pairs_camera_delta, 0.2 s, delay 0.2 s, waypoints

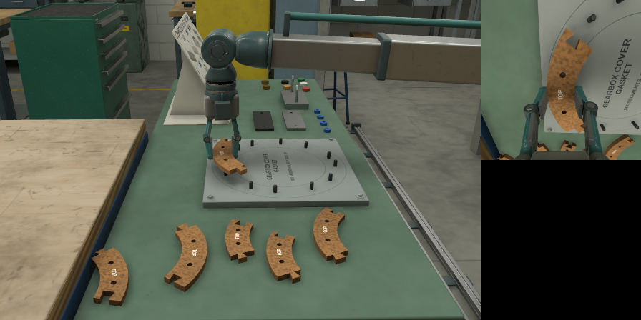R -40 -20 1039, 0 91 42, 99 -5 9, 41. Base. Camera 473, 0 -91 -42

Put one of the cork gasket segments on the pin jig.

position x=-1 y=+6 z=+4 rotation rx=+0.0 ry=+0.0 rz=+0.1 grip=-9 | base forward=+0 left=+0 turn_left=+0.0
